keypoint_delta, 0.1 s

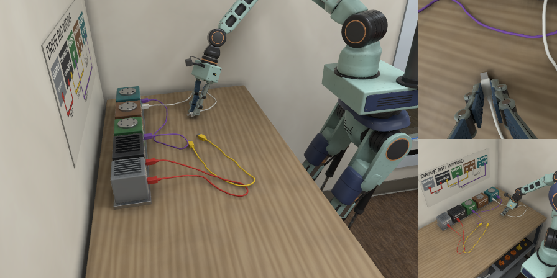R -75 620 1279, -33 90 -28, -64 1 77, 15. Base. Camera 649, -2 51 86, 100 3 0

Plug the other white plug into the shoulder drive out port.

R500469500491500511509500489
